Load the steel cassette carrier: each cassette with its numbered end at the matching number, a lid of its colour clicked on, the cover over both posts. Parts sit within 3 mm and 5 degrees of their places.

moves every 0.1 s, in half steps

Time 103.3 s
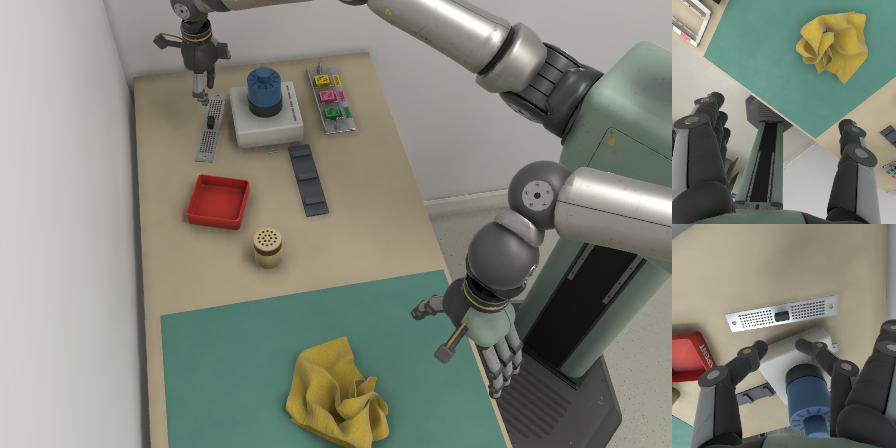C554 R441747514502600504511496599032t500472645i523602629m500522646r477602630e516646478 L554704345501600500425500567126t500576645i523426647m500426647r477426647e627619327

R494576503500486502500
R498560502500490502500t500501500
R502546500500494502500i500502498
R504530499i500502498
R504518499
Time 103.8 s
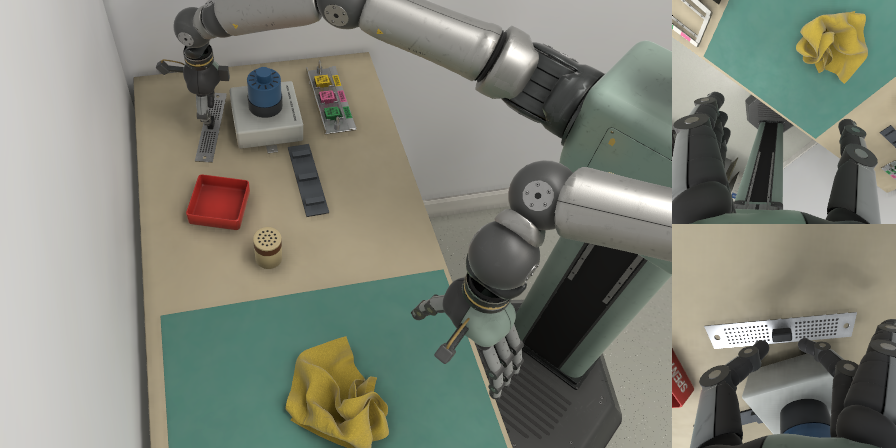C554 R440761514501600505505495600034t500473645i523601631m500524646r477603629e513658479 L555704345501600500425500567126t500576645i523426647m500426647r477426647e627619327

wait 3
Ri500503497
hold
hold
R506496497
hold
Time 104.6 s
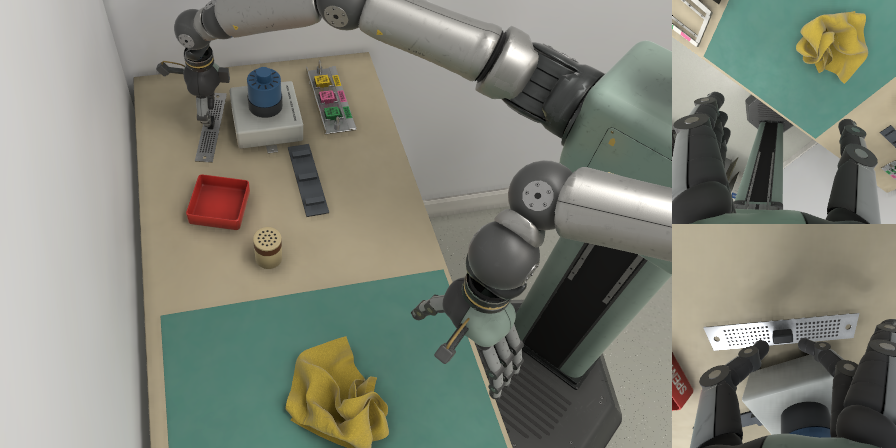C554 R440762514500600505505495600034t500473645i523601631m500524646r477603629e513659479 L555704345501600500425500567126t500576645i523426647m500426647r477426647e627619327

hold
hold
R504508499
R504520501
R504522501
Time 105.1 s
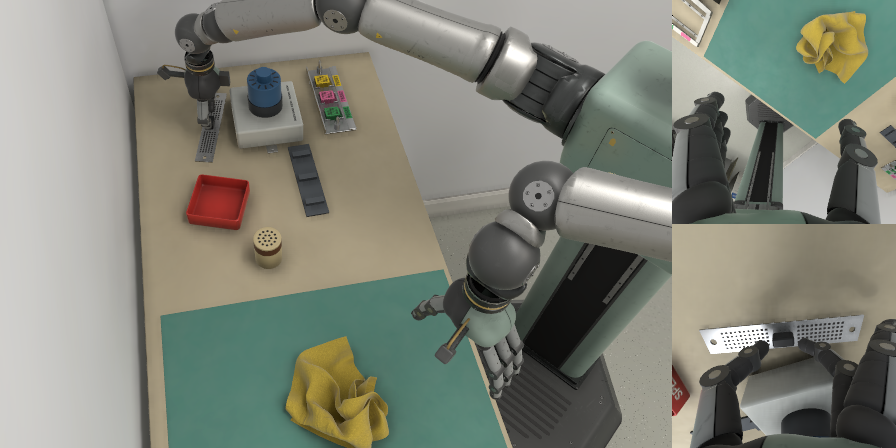C554 R440764514501600505505495600034t500473645i523601631m500524646r477603629e513661479 L555704345501600500425500567126t500576645i523426647m500426647r477426647e627619327

R504518501t500501500i500502498m500499500
R506512501t500505500m500496500
R506504499
Rt500505500m500496500
Rt500499500m500496500
Rt500502499i500502498m500496499
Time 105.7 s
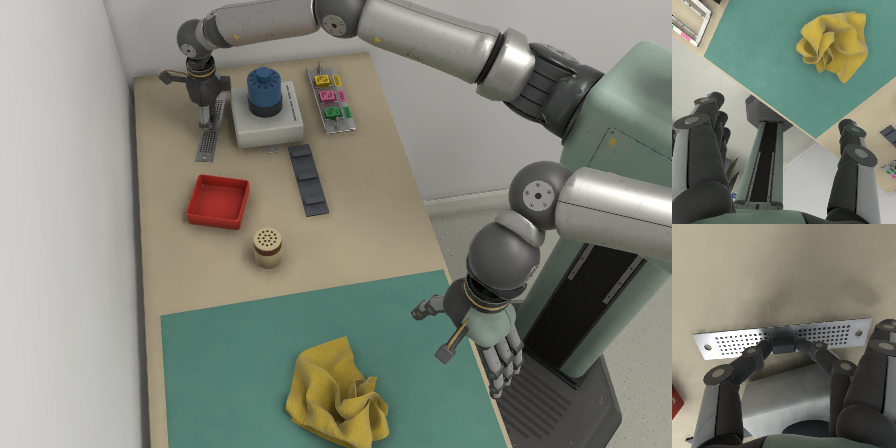C554 R441768514500600505505495600027t500477645i523600632m500520647r477603629e513664479 L555704345501600500425500567126t500576645i523426647m500426647r477426647e627619327

Rt500506498i500499500m500491497r500497503
Rt500510497i500496503m500487495r500493506
R504486499i500494505r500493506
R504470499t500510497i500495504m500487496r500493505
R504444499i500497502r500493505
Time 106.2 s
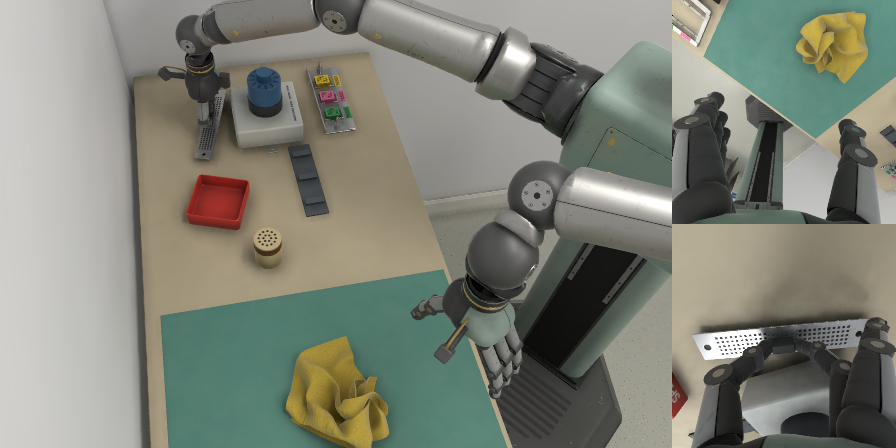C554 R440764514500600505505495600023t500478644i523592638m500519646r477594636e513662479 L554704345501600500425500567126t500576645i523426647m500426647r477426647e627619327

R508420499i500497502r500494504
R512396502r500493504
R517380506i500497502r500493504
R525370508r500493504
R540372512r500493504
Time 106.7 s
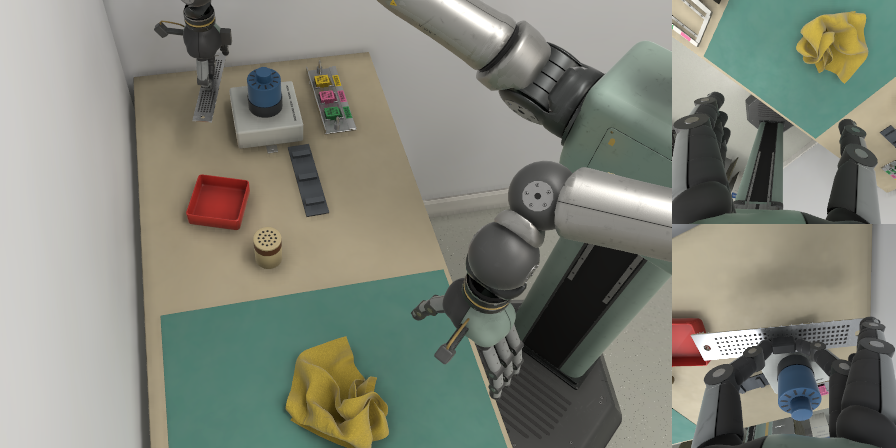C554 R443738515500600504505496600023t500479644i523588641m500519646r477585642e519640478 L555704345501600500425500567126t500576645i523426647m500426647r477426647e627619327

R566392523500502500500
R587416532500508500500
R598454534500532498500e555434514
R594484535500556498500e550454523
R586498532500574498500e542468526
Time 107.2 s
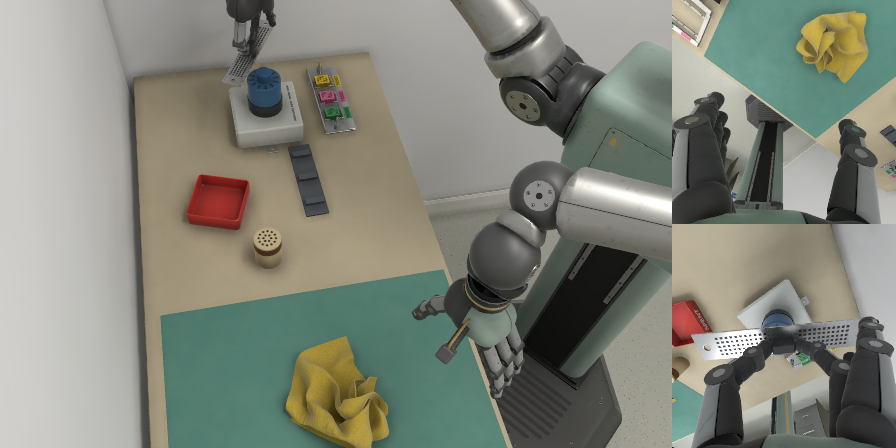C554 R467720524501600504535496594023t500479644i523587641m500519646r477580644e534618480 L555704345501600500425500567126t500576645i523426647m500426647r477426647e627619327

R575500527500580498500e538478527
R572500524500584498500e539482529
R570496524500586500500e539486531
R566496523500586500500
R564498523500588500500
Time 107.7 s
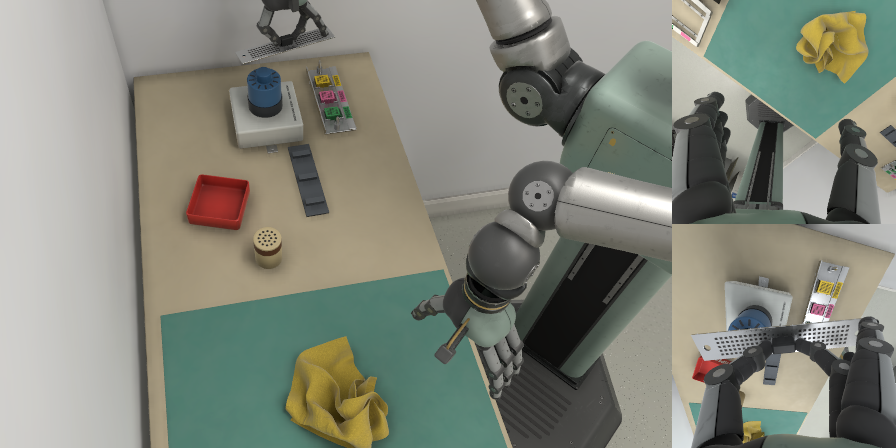C554 R485720530503600502592496539023t500479644i523587641m500519646r477580644e547612488 L555704345501600500425500567126t500576645i523426647m500426647r477426647e627619327

R564500523498590498500
R562504521498590498500
R560512522500590498500
R557522520500588498500
R549538517500588500500
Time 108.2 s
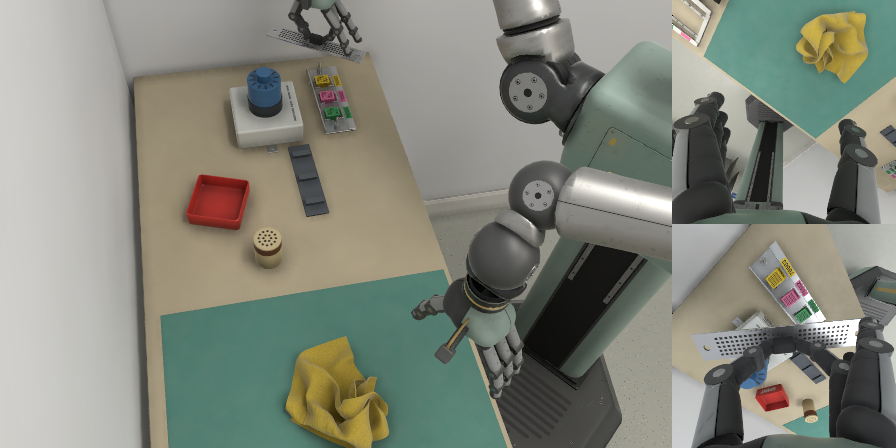C554 R501724536504600498590496457023t500479644i523587641m500519646r477580644e560613500 L555704345501600500425500567126t500576645i523426647m500426647r477426647e627619327

R542552514500586500500
R532562511500584498500
R523566507500580498500
R517570504500570500500
R512566502500558500500
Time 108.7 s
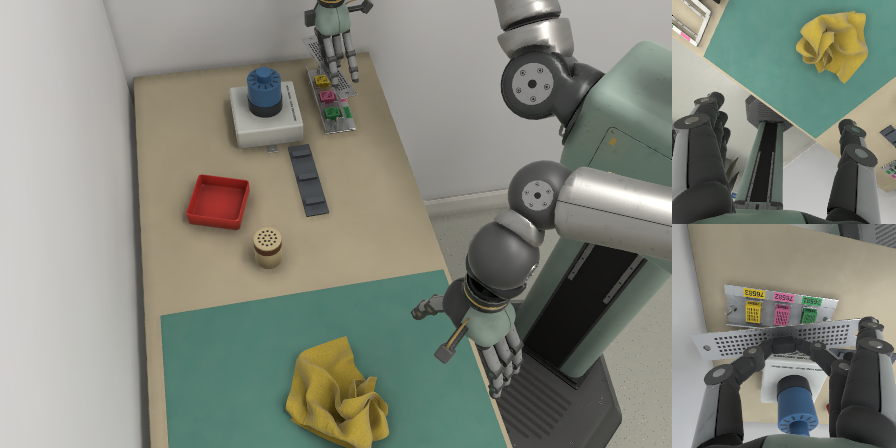C554 R508743538502600496538495407023t500479644i523587641m500519646r477580644e567624514 L554704345501600500425500567126t500576645i523426647m500426647r477426647e627619327

R506560501500540500500
R504550501500524500500
R502536500
R502522500
hold
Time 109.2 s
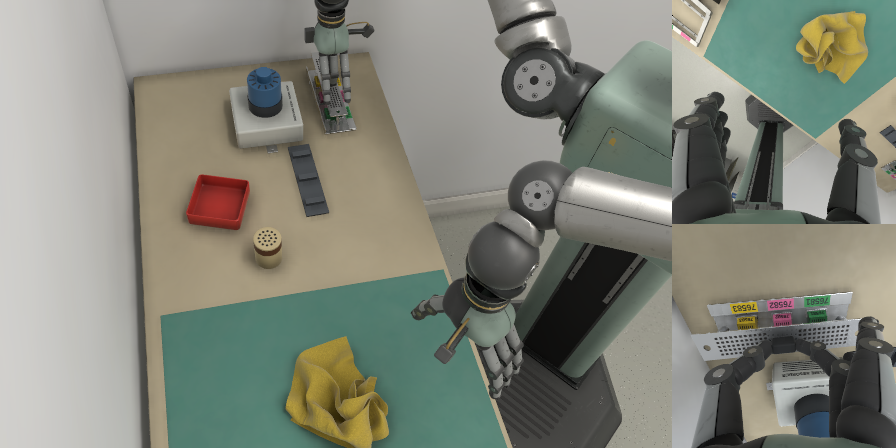C554 R508754538501600495523495403023t500479644i523587641m500519646r477580644e565633519 L554704345501600500425500567126t500576645i523426647m500426647r477426647e627619327

hold
hold
R504500497
R504502497
R502504498
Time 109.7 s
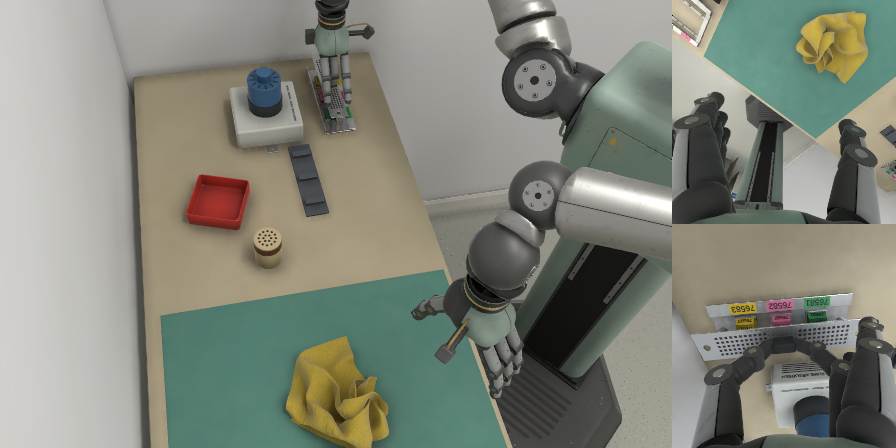C554 R508754538501600496523495403023t500479644i523587641m500519646r477580644e565633519 L555704345501600500425500567126t500576645i523426647m500426647r477426647e627619327

R502506500
R502506500500502500500
R502506500
R504508499
R504508499
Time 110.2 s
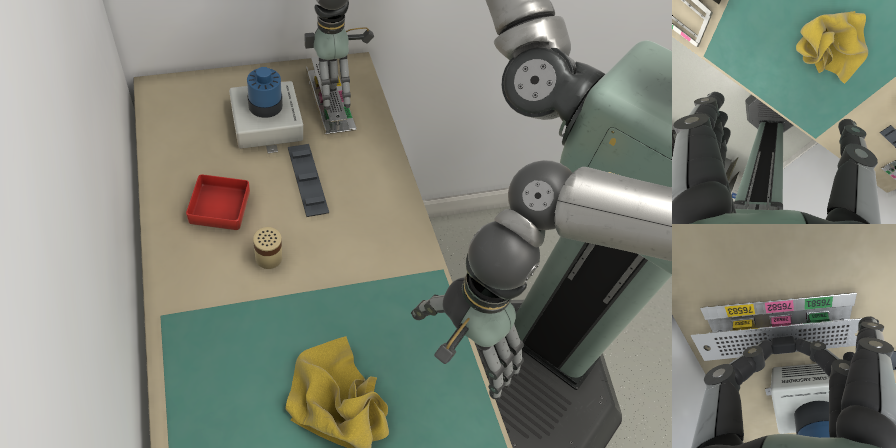C554 R508757538501600495522495403023t500479644i523587641m500519646r477580644e564634520 L555704345501600500425500567126t500576645i523426647m500426647r477426647e627619327

R502508500
R502508502
R502508500
R502508500
R502508500
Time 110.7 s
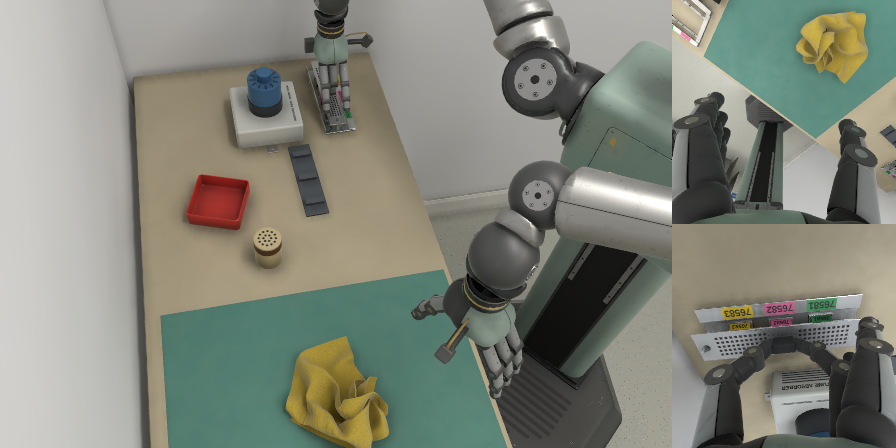C554 R508760538501600495522495403023t500479644i523587641m500519646r477580644e563636520 L555704345501600500425500567126t500576645i523426647m500426647r477426647e627619327

R504508501
R504508501
R502508500
R502504500
R502498500
hold
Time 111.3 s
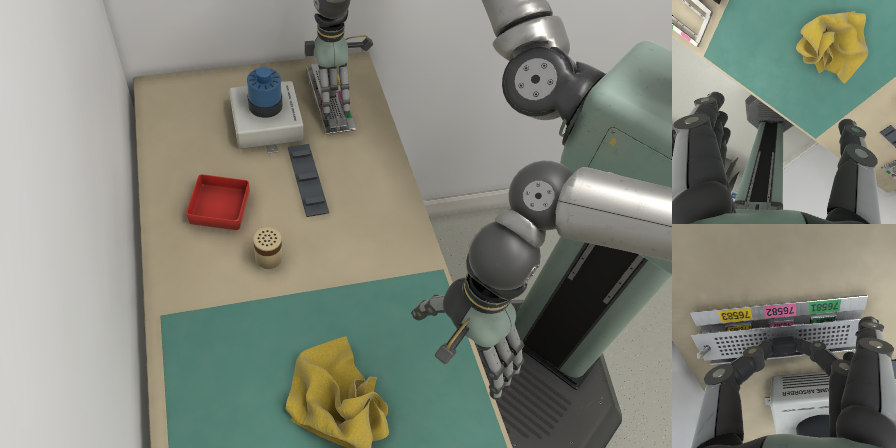C554 R508762538501600495522495403023t500479644i523587641m500519646r477580644e562638521 L555704345501600500425500567126t500576645i523426647m500426647r477426647e627619327

hold
Rt500508498m500486495r500499500
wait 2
Rm500487495r500498501
Rt500504499m500494498r500499500
R502500500t500500499m500500501r500501500
Rt500499500m500501500r500501500
Rt500499500
Rt500499500m500500499
Rt500498500m500501500
R504496499t500496500m500503500
R504492499t500497500
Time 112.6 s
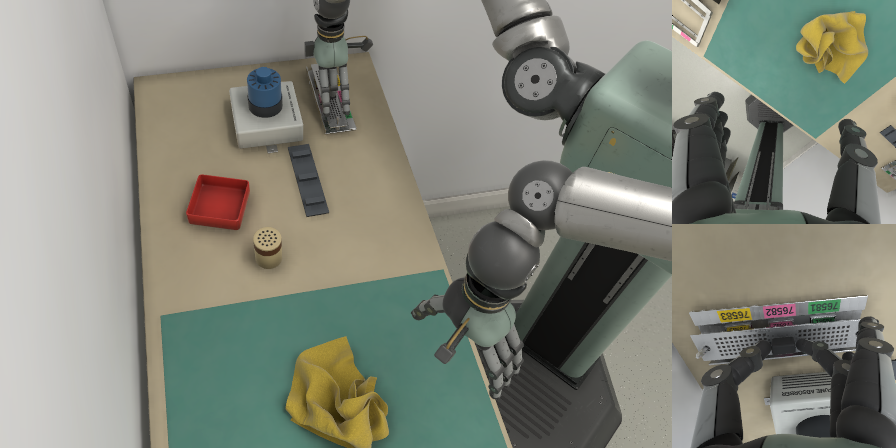C554 R508762538501600495522495403030t500475645i523587641m500523646r477579645e562638521 L555704345501600500425500567126t500576645i523426647m500426647r477426647e627619327

R502484502i500504497r500507496
R502474502i500508494m500502500r500513493
R504452499t500496500i500509494m500505500r500517489
R504428499t500492500i500510492m500508500r500515489
R506402497t500489500i500508493m500511500r500509492
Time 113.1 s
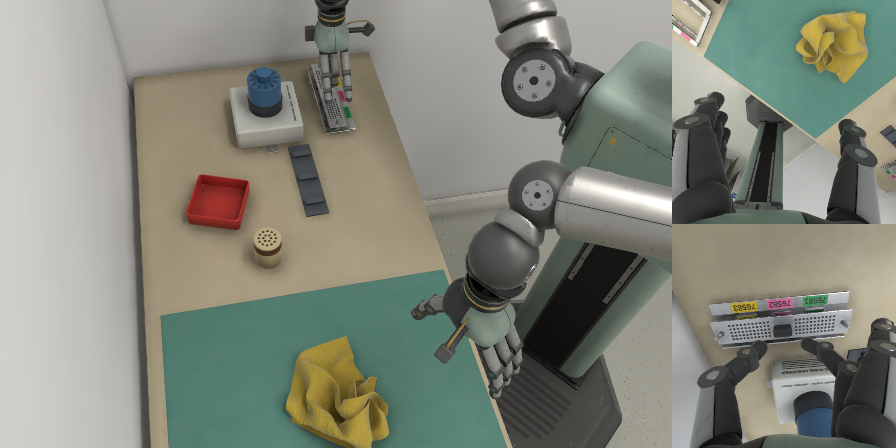C554 R508749538501600496522495403042t500469645i523597634m500529646r477594636e566631519 L555704345501600500425500567126t500576645i523426647m500426647r477426647e627619327

R511390494t500488500i500506495m500512500r500509493
R526404482t500487500m500512500
R538430472t500487500i500502498m500512500r500507494
R536464472t500487500i500501499m500512500r500504496
R529488480t500487500m500512500e529494502
